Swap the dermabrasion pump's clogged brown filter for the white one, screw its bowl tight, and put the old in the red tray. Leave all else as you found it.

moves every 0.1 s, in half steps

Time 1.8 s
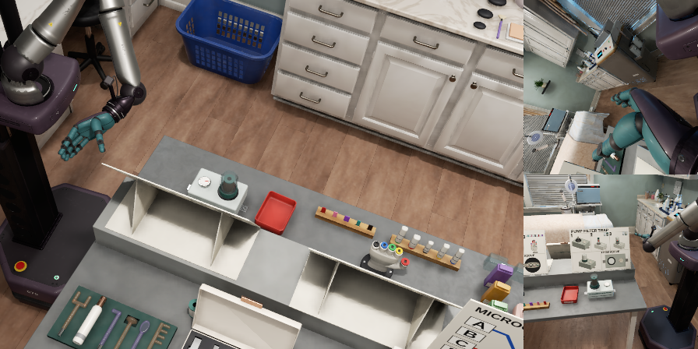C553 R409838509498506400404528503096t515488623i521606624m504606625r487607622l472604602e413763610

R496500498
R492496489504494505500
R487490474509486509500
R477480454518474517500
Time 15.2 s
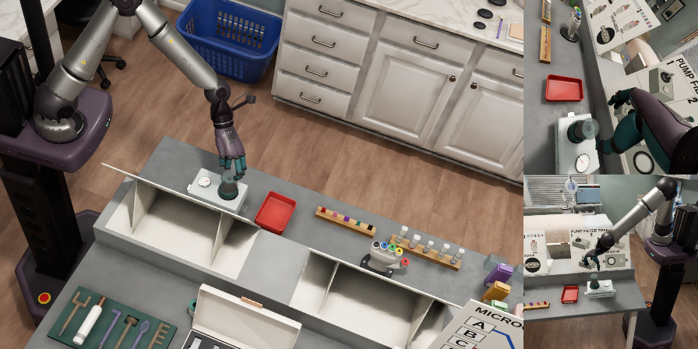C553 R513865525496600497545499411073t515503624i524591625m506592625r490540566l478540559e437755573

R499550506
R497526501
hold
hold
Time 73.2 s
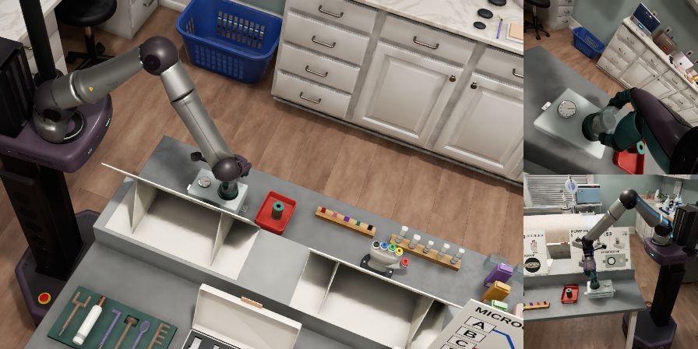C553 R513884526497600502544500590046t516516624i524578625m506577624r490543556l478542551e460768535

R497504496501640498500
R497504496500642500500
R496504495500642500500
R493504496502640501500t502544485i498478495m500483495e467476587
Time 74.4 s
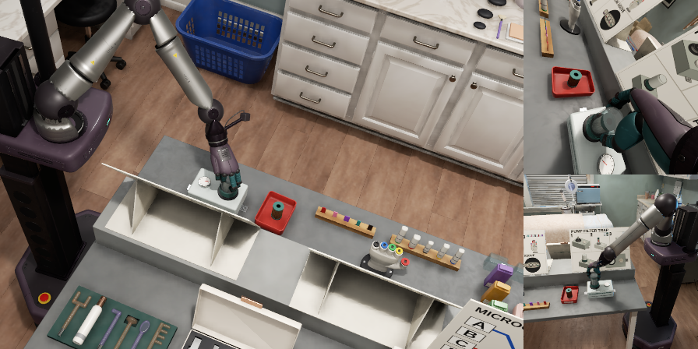C553 R513884526504600502534501406046t512515624i524576625m507577624r490543556l478542551e445770583

R494502503500640500500
R495502504500640500500
R496502503500640500500
R498502504502640501500
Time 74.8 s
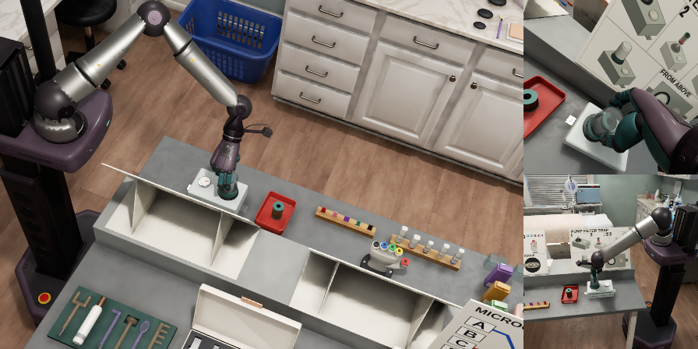C553 R512884526505600498457500410046t512516624i524577625m507577625r490543556l478542551e453783584

R498502504502640501500
R499502502504640502500t509543485i497478495m499481494
R501502503502638501500
R502502501503622499500
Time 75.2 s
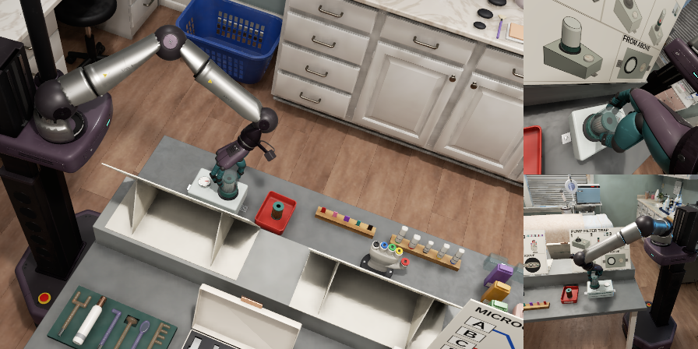C553 R512885526502600496406500467046t514516624i524577626m506577625r490543556l478542551e465793572

R500502500503598499500
R500502500503564499500
hold
hold
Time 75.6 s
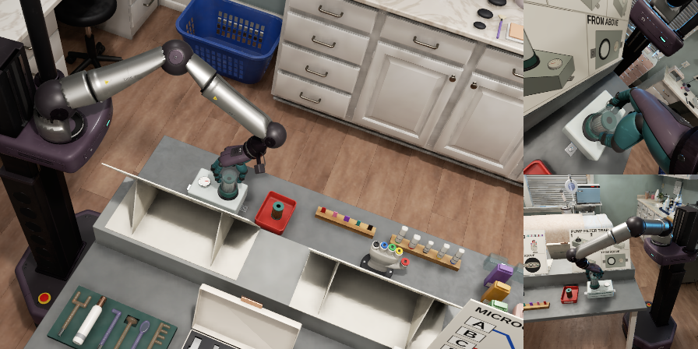C553 R512885526500600496400500509046t515516624i524578626m506577625r490543556l478542551e469795562

hold
R498502499501502498500
hold
Rt502525495i499486498m500489498
R498502499501502498500t500502500i500499500m500499500
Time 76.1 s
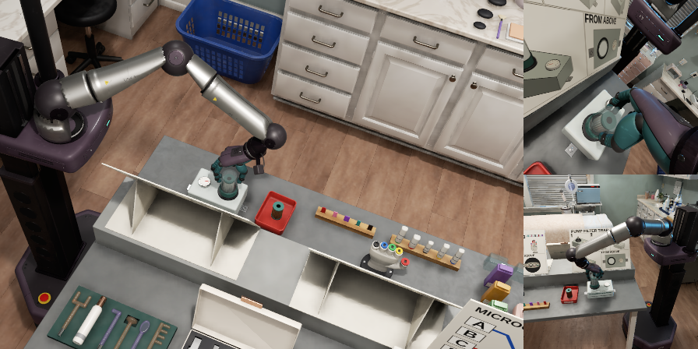C553 R512885526500600496401500512047t516516624i524578626m506577625r490543556l478542551e469795562

Rt500498500i500502500m500502500
R500502500501498498500t500497500i500504500m500504500
R498500499503490499500t500490500i500508500m500508500r500499502l500499501
R496498495504474500500t500490500i499510500m500511500r500499504l500499504
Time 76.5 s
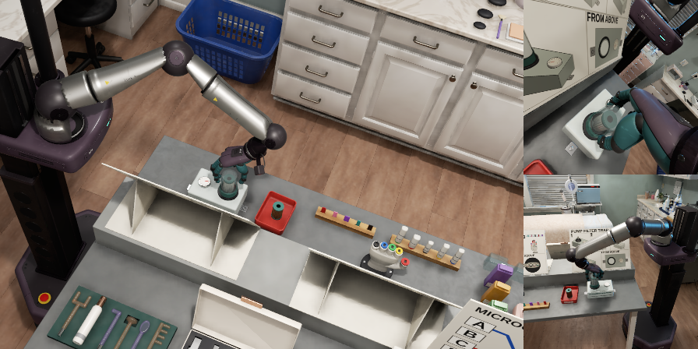C553 R513885526500600497400500509061t515508624i524585626m506584625r490542557l478541551e469795562

R494496494507448499500t500495500i499505500m500506500l501497504
R496496495504412500500i500499499m500500501r500499506l501499505
R496496498503382499500t500502500m500497500r500500504
R497496501500364500500i500498500r500501503l500500503
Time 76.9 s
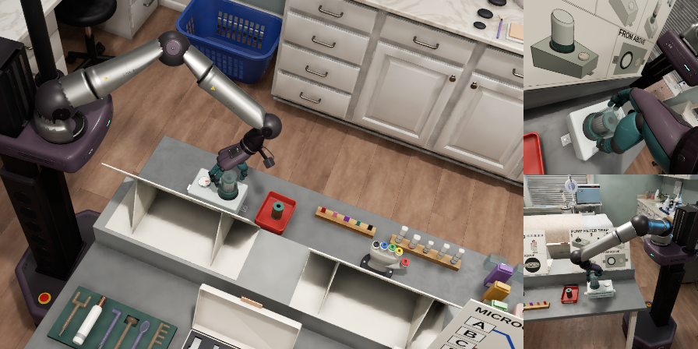C553 R513885526501600500405501470066t515506624i524587625m506587625r490541563l478540557e466792569

R496496500497358501500r500500502
R496496498497356501500l500500502
R496498498497356501500
R498498499497354501500r500499501l501500501
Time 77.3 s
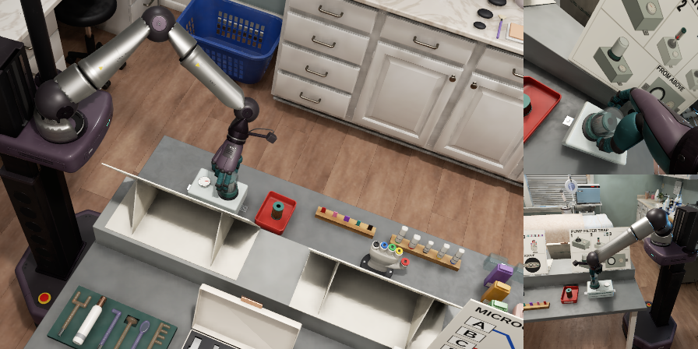C553 R513885526500600501465501406064t515507624i523586625m506586625r490541565l478539559e455783582

R497498501498354499500
R497498501498354499500r500499501
R496498500498356499500
R496498500498356499500
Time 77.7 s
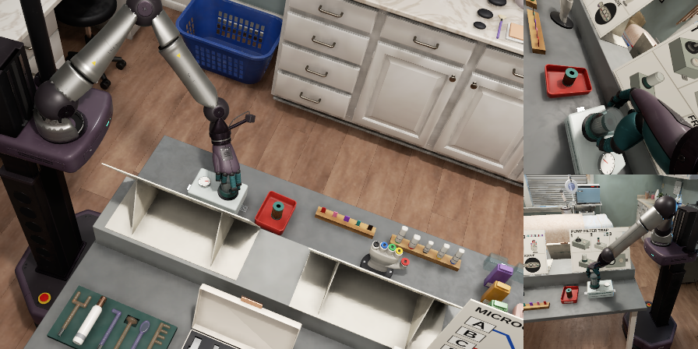C553 R513885526499600500536500407064t515507624i523586626m506586625r490540566l479539559e446771583

R496498500499356497500
R496498500501356498500
R496498500501358498500e526436323
R497496501502366496500
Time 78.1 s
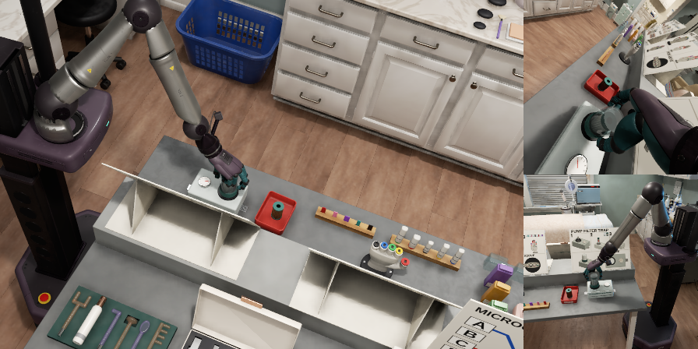C553 R513885526499600498596501472064t515507624i523586626m506586625r490540566l479539559e448759562

R497494501504372497500e516472324
R499494502504376497500e515494360
R498494499503378499500
R494498499502374501500e532532433
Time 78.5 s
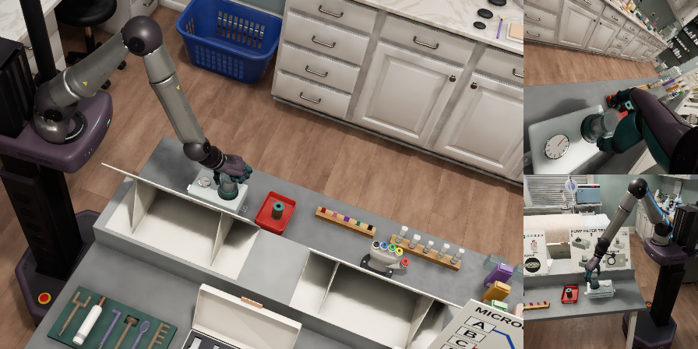C553 R513885527501600499591499541064t515507624i523586626m506586625r490540566l479539559e451757539

R493500496502368501500
R491500495501362503500
R492500493501358503500e556570485
R494500494501356503500
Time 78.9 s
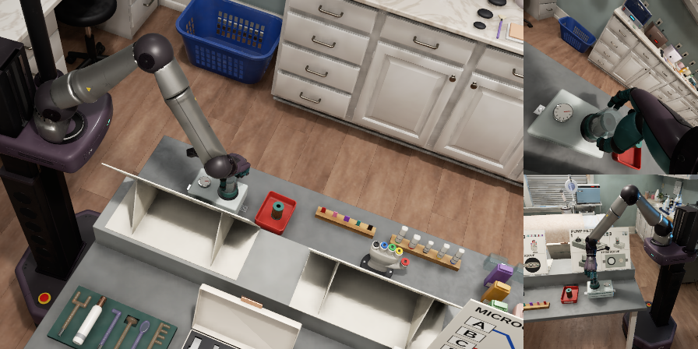C553 R513885527501600500535500594064t515507624i523586626m506586625r490540566l479539559e458765532

R494500494499356502500
R496500495499356502500
R497498494499356502500
R497498496499356502500
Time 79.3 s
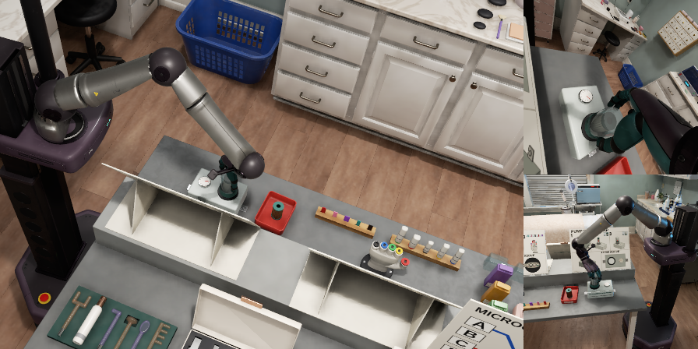C553 R512885526501600500455501589064t515507624i523586626m506586625r490540566l479539559e465776534

R497498496499356502500e532566554
R498500499497356501500e526564591
R499500497497356501500e513562628
R500500500497356501500e497562656
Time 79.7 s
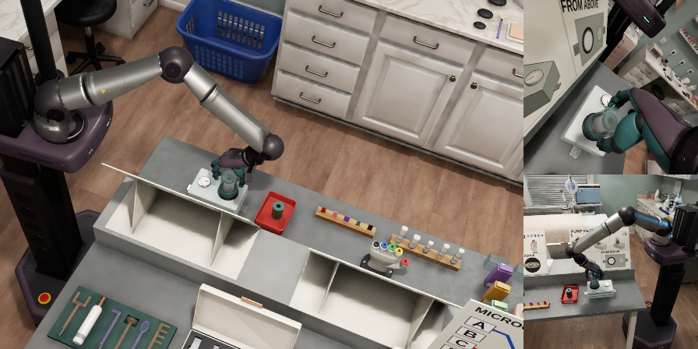C553 R512885526501600501404501528064t515507624i523586626m506586625r490540566l479539559e470786546

R500498500497356501500e478558670
R497498501497356501500e457556679
R498496499497354501500e437560682
R498496499497366501500e425558667
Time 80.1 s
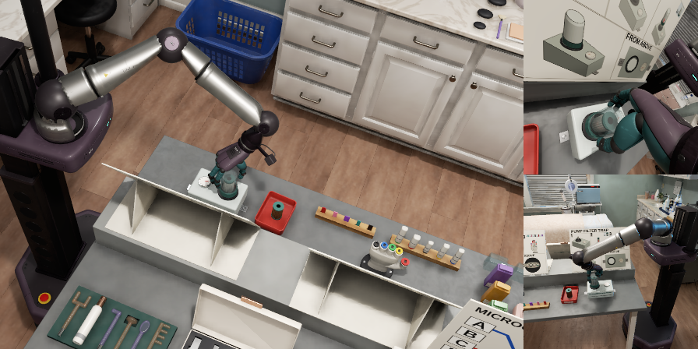C553 R512885526500600501414501449064t515507624i523586626m506586625r490540566l479539559e464795574

R499494497496384500500e424556641
R499494497496418498500e440546597
R499494497496452498500
R499496497498480499500
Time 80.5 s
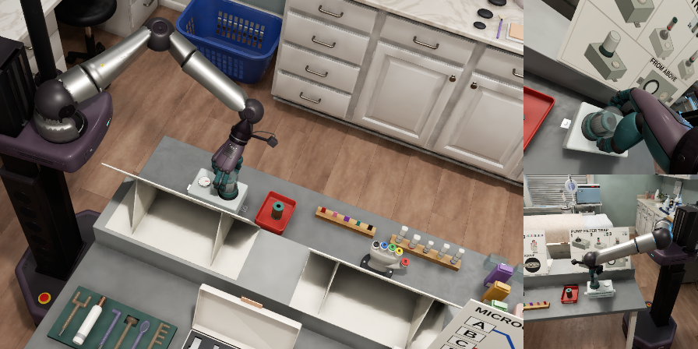C553 R512885526500600500443500418064t515507624i523586626m506586625r490540566l479539559e454802593

hold
hold
R498498499
Rt500506500i500496500m500495500
R498498499500494500500
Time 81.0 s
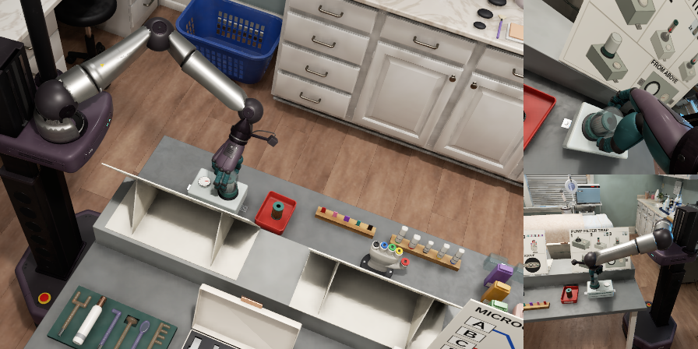C553 R512885526500600500446500416061t515508624i523585626m506585625r490540566l479539559e453802593

R498498499500490500500t500505500i500495500m500495500
R498498499500488500500t499505500i500495500m500495500
R496498498500490500500i500495500m500495500
R496500498500490500500t500499500i500495500m501500500
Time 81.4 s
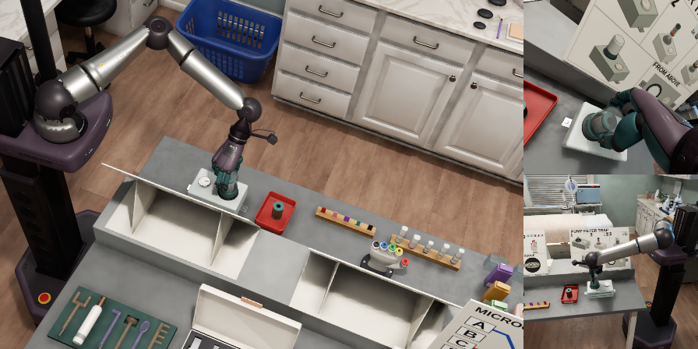C553 R512885526500600500450500413050t515514624i523579626m506579625r490540566l479539559e452802594

R498500499t500509499m500497499
Rt501526495i499489498m500489497r500501498l500500498
R498498499501504498500t503540488i498482496m499482495r500500497
R496498498501518498500t503541487i498479495m499480494r500500497l501500497
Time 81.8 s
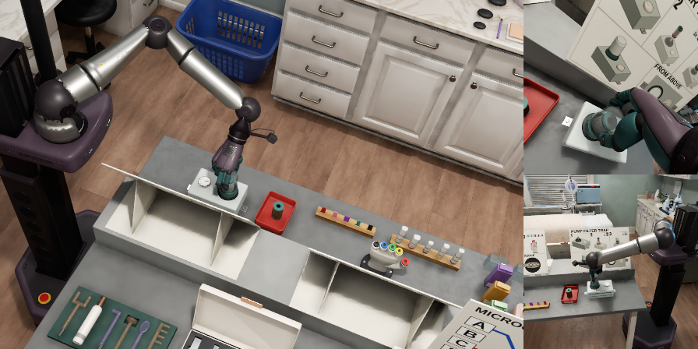C553 R513885526500600500453500412047t516516624i523578625m506578625r490541565l479539558e452802595

R496498498501538498500t503542486i498477495m500478494r500500497
R496500498500574500500r500500497l501501498
R496500498500606500500i498478495r500500497l500500498
R498500499502628501500r500500497l500500498
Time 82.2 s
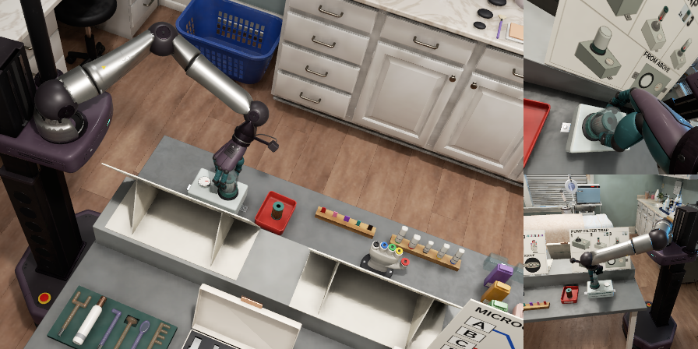C553 R513885526501600500426500433046t515516624i524577625m507578625r490540560l479540555e458804588

R498500499502636501500
R496500498502638501500t504542485r500501497l500501498
R496500498503638499500e549488392
R496500498503640499500e536466397
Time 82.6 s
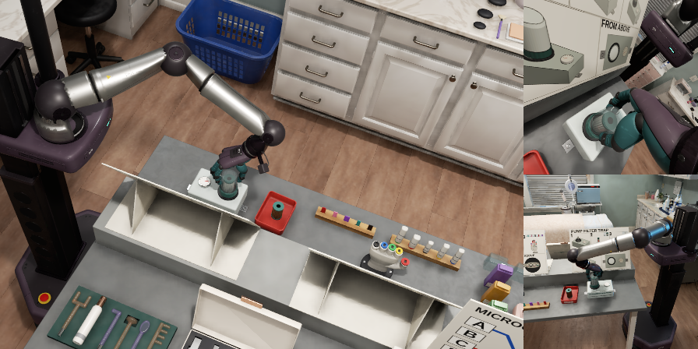C553 R512885526500600499400500504046t515516624i524577625m507578625r490541557l478540553e468806571

R498500499503640499500t505542485r500501499l500501498e523446403
R498498499503640499500
R498498499503640499500
R498498499501640498500r499502499
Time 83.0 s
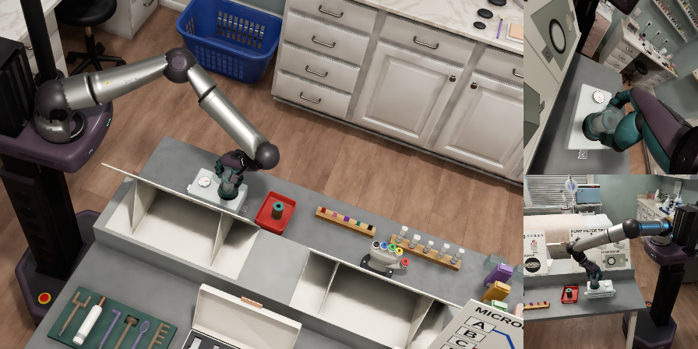C553 R512885526500600499433500574046t515516624i524577625m507578625r490542556l478541551e471798558

R498500499501640498500
R498500499501640498500
R498498499501640498500
R498498499501640498500
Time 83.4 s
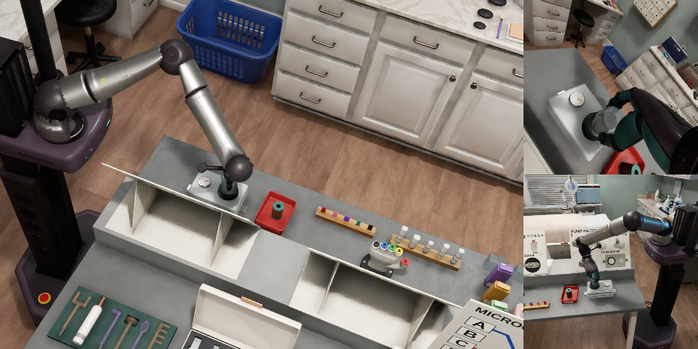C553 R513885526500600500507500600046t516516624i524577625m507578625r490543556l478542551e468788558

R498498499503638499500
R498498499503638499500e457452558
R498500499500638500500
R498498499500638500500
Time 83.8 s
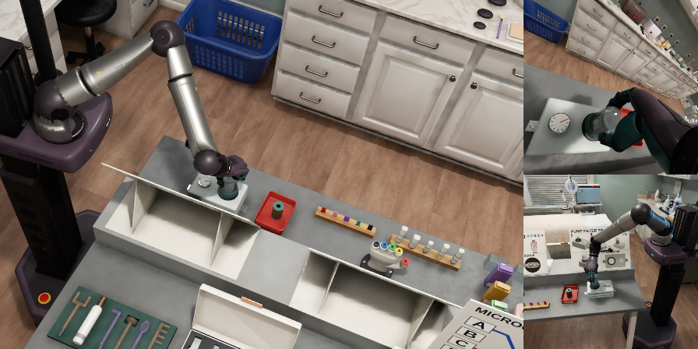C553 R513885526500600500576500565046t516516624i524577625m507577625r490543556l478542551e461779566

R498500499500638500500
R498500499501638498500e432468584
R497500501498636499500
R497500501498630499500
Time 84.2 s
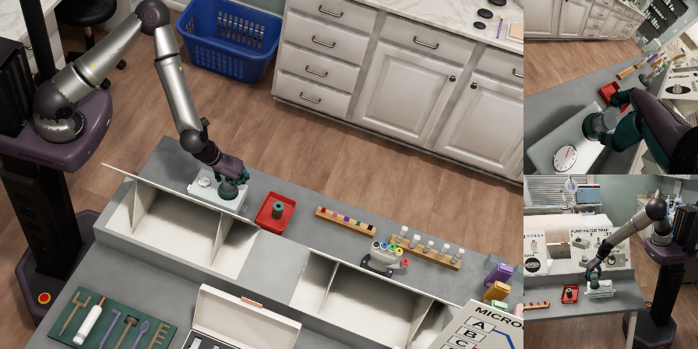C553 R512885526500600501600500492046t516516624i524577625m507577625r490543556l478542551e451773578

R498502499498624499500
R499500497498620499500
R501498498498622499500e506446414
R501498498498626499500
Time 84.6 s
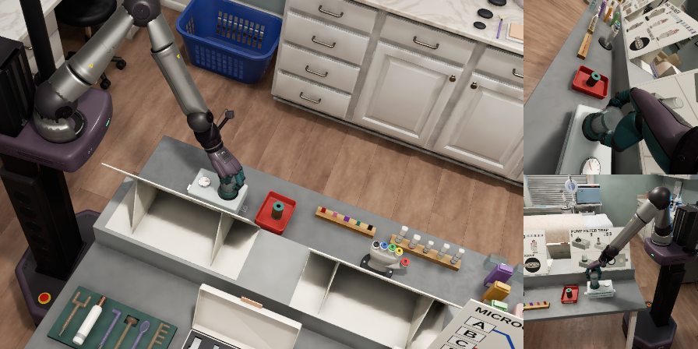C553 R512885526501600500570500429046t516516624i524577625m507577625r490543556l478542551e446762571

R498498499499632502500
R498498499501634503500
R498498499502638501500
R498498499502638501500e559564475
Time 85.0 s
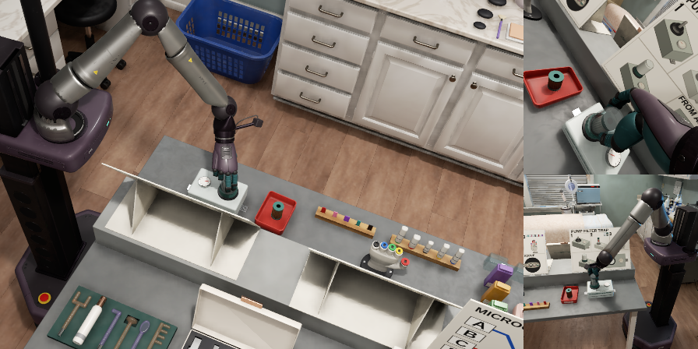C553 R512885526501600500501500400046t516515624i524576625m507577625r490543556l478542551e452766566

R498498499502638501500
R498498499502638501500
R499498497502638501500
R501498498502626501500
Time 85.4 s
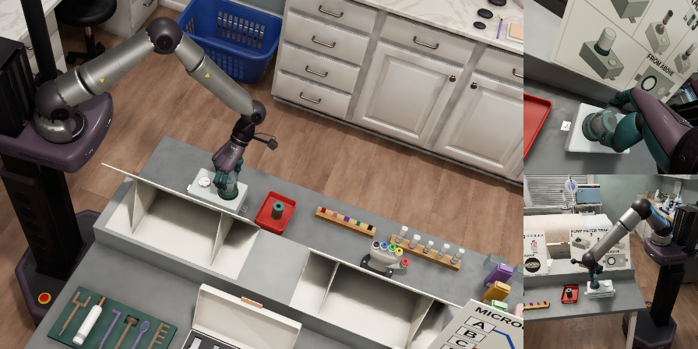C553 R512885526501600500429500429046t517515624i524577625m507577625r490543556l478542551e462777560

R501498498502606501500
R499498497502574501500
R499498497500542500500
R499498497500518500500
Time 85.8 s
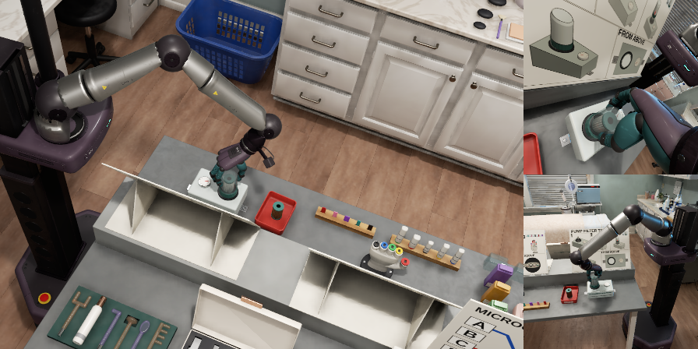C553 R512885526500600500405500470046t516515624i524577625m507577625r490543556l478542551e467783553

hold
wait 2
Rt501523495i499489498m499489497
R498498499500502500500t501500500i500499500m500499500
R498498499500500500500t500498500i500502500m500502500
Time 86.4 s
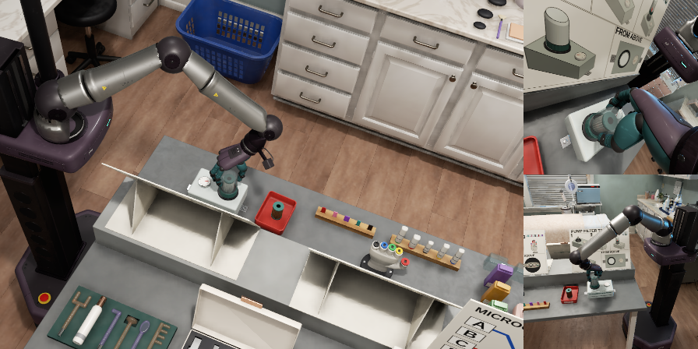C553 R512885526500600500403500474049t516514624i524578625m506578625r490543556l478542551e467784553

R498498499500494500500t500496500i500504500m501504500
R498498499500480500500t500490500i500510500m500510500r500499502l500499501
R498498499500460500500t499491500i499510500m500510500r501496504l501498505
R496498498501428498500t499496500i499504500m500504500r500499505l500499504e477470533
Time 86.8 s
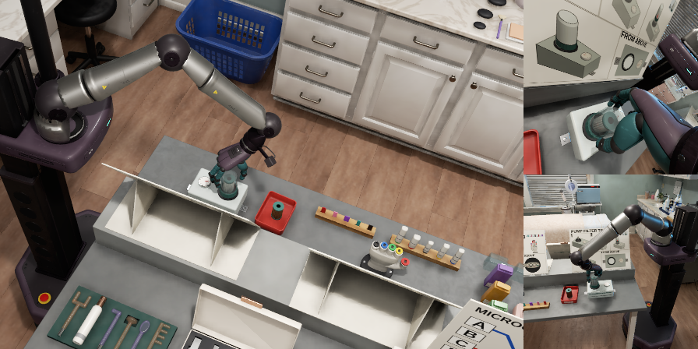C553 R513885526500600500408500462068t516505624i524588626m507588625r490540559l478540554e467783554

R496498498500396500500t499501500i500499500m500499500r500499503l500499503
R496498498500374500500r500501504l501499504
R498498499498362499500l501499504
R498498499498360499500t500501500r500501503e440430540
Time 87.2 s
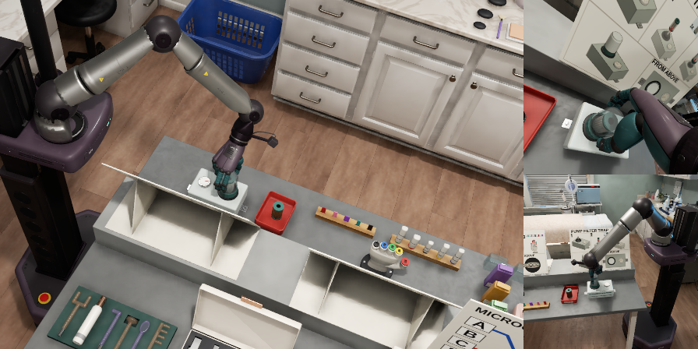C553 R513885526500600500453501411065t515506624i524586626m507586625r490541563l479539558e460775562

R497498501498360499500r500500502
R497498501498360499500l500500501
R497498501498360499500r500499501
R497498501498358499500r500499501
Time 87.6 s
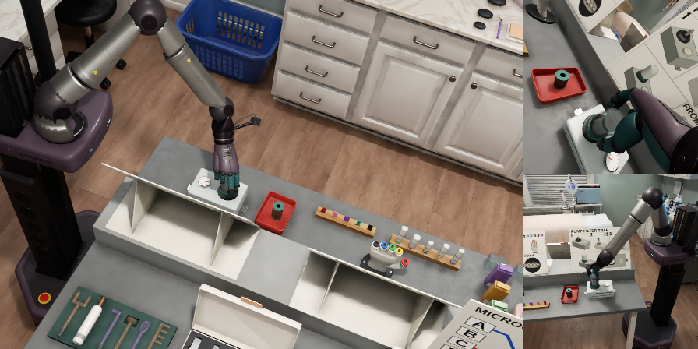C553 R513885526500600500531500405064t515507624i524586626m507586625r490541565l478539559e451764566

R496498500498360499500
R492500502500364500500
R489500503502368501500e498552579
R492498502502368501500
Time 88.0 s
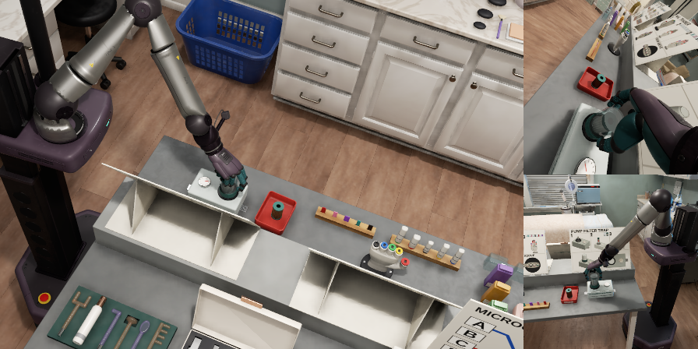C553 R513886526499600500589500453064t515507624i524586626m507586625r490540566l478539560e446765575

R496494500500366500500
R497496496499362497500e559546462
R497496496501360498500
R497498496501360498500e567540423
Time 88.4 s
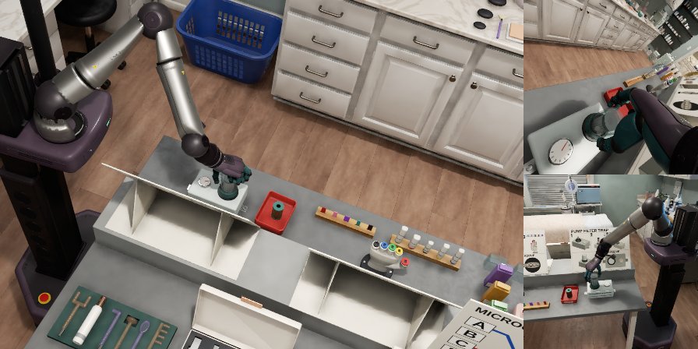C553 R513885526500600499596501529064t515507624i524586626m507586625r490540566l478539560e454773573

R496498495503360499500
R496498495503360499500e559552425
R496498495502360501500
R496498495502360501500
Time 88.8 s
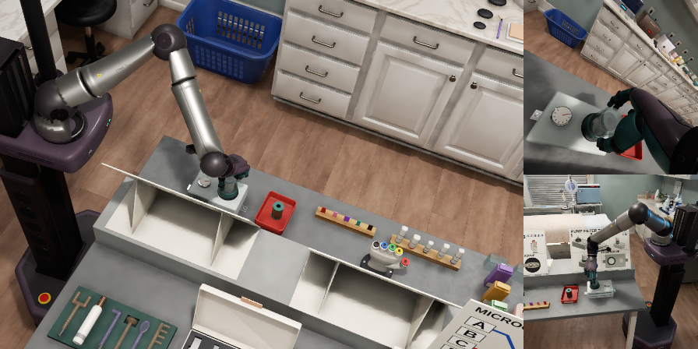C553 R513885526501600499546501589064t515507624i524586626m507586625r490540566l478539559e464780561

R496498495502360501500
R496498495502360501500
R496500495500360500500
R497500496499362502500e522564501
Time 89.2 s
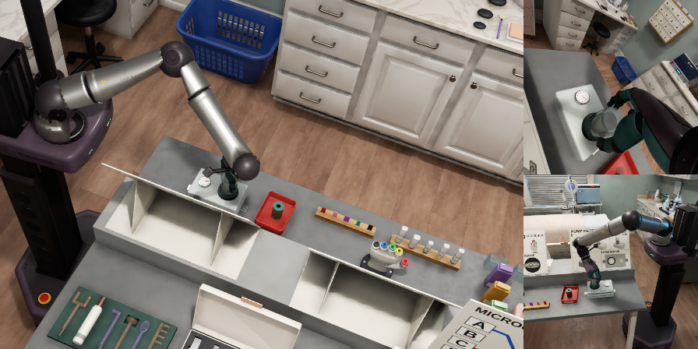C553 R512885526501600500468501595064t515507624i524586626m507586625r490540566l478539559e469789555

R497500496499362502500
R498498499499362502500
R498498499499362502500
R498498499499362502500
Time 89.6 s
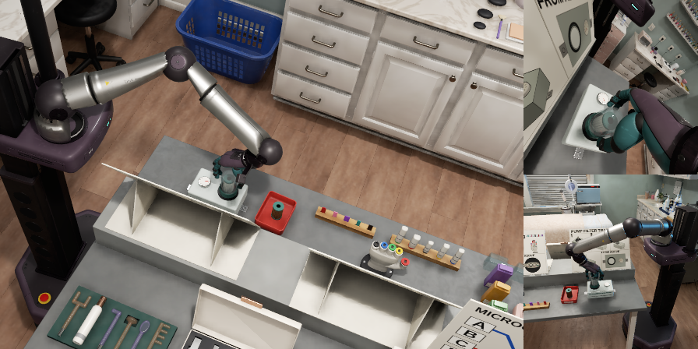C553 R512885526501600500410501544064t515507624i524586626m507586625r490540566l478539560e471797559

R498498499499360502500e478526582
R498500499500360500500
R498498499498362499500
R498498499498374499500e445508609
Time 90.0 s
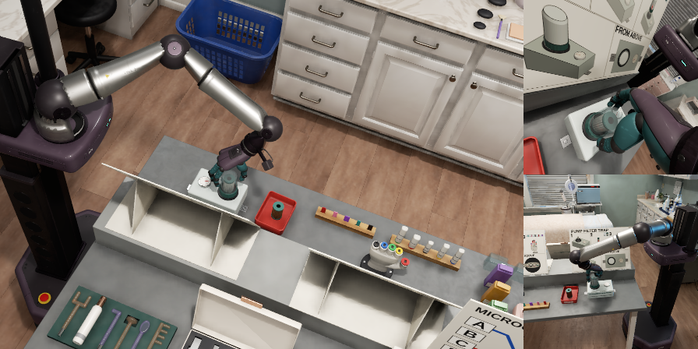C553 R512885526501600501403501476064t515507624i524586626m507586625r490540566l478539560e466800573

R498498499497392501500e444518604
R498498499497426501500
hold
hold
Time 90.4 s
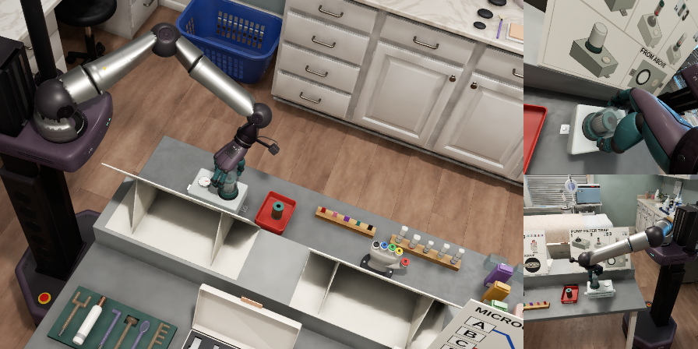C553 R513885526500600500427500432064t515507624i524586626m507586625r490540566l478539560e459801586

hold
hold
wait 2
R496498498500494500500t500504500i500497500m500496500
R496498498500490500500t500505500i500496500m500495500
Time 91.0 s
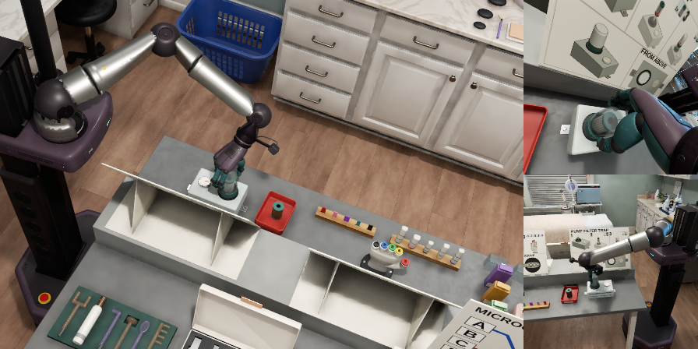C553 R513885526500600500427500432064t515507624i524586626m507586625r490540566l478539560e458801587

R498498499500488500500t500505500i500496500m500495500
R498498499501488498500t500505500i500495500m500495500
R496498498501490498500t500504500i500495500m500495500e493508512
Rt500504500i500495500m500495500
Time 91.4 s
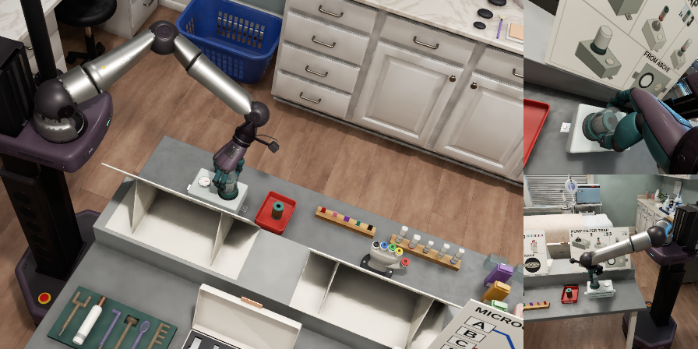C553 R513885526500600500432500427051t515513624i524580626m507579626r490540566l478539560e457801588

Rt500499500i500495500m499500500e495522513
R498500499500502500500t499500500i500499500m500499500
R498500499500516500500t500517498i499492499m500491498r500500499l501501499
R498500499500534500500t502533492i498485497m500484495r500500497l501500497
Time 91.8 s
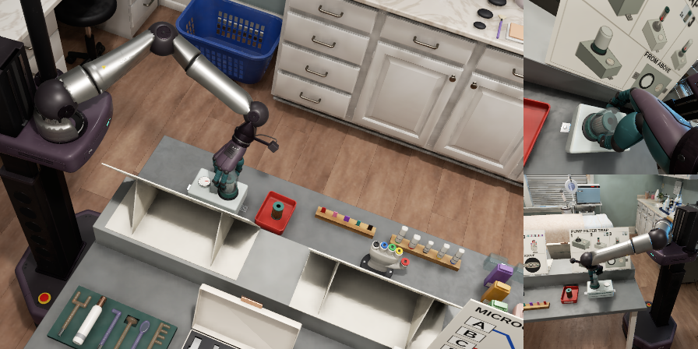C553 R512885526500600500431500427049t515514624i524578626m506578626r490540566l479539559e457804590

R498500499500572500500t504543486i498478494m499478492l501500497
R498500499500606500500i498479495r500500497
R498498499502630501500t504542486i497477495m499477493r500500497l501500497
R496498498503640499500
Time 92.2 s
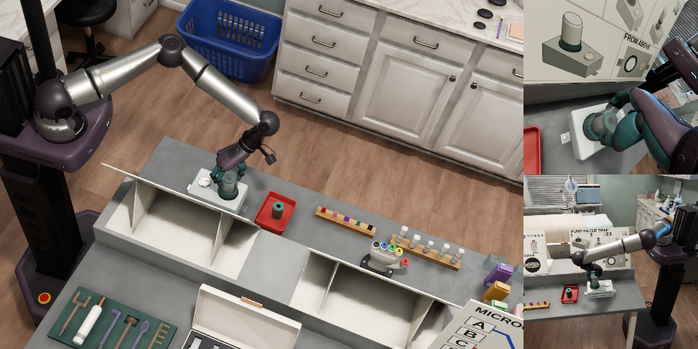C553 R513885526501600499405500470046t515516624i524577625m506578625r490540562l479539556e465806578

R496498498503644499500i497477494r500500497l500500498e546482391
R498500499503644499500m500477492r500500497l500500498e532460395
R498498499503646499500e521446407
R498498499503644499500
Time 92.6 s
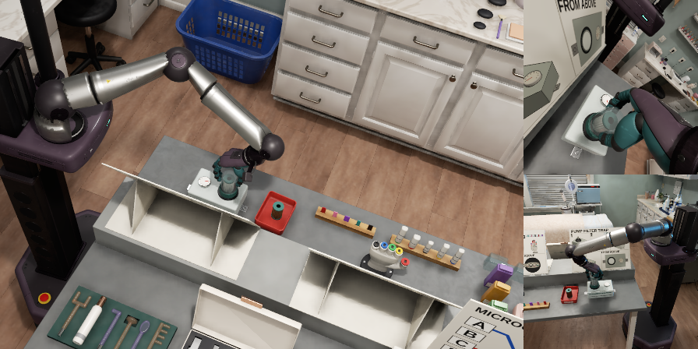C553 R512885526501600499413501549046t515516624i524577625m506577625r491540558l479539553e471801562

R498498499503646499500r499501499l500501499
R498498499503646499500
R498498499503646499500
R498498499501644498500r500501499l500501499
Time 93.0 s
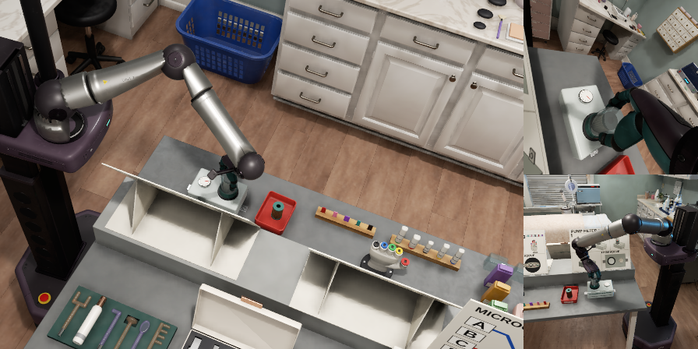C553 R512885526500600500477500597046t515516624i524576625m507577625r490541557l479540552e470792557

R498498499501644498500
R498498499501644498500
R498498499503644499500t504542485r500501499l500501499e457446554
R498498499503644499500
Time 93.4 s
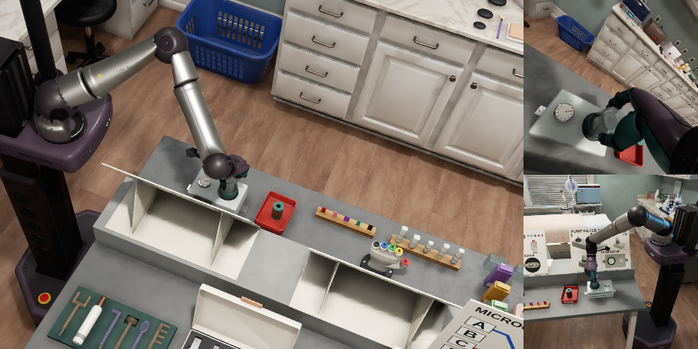C553 R512885526500600500556500583046t516516624i524576625m507577625r490542556l478541551e464782562

R498498499501644498500
R498498499500644500500e435462586
R496498498500642500500
R496498498500642500500
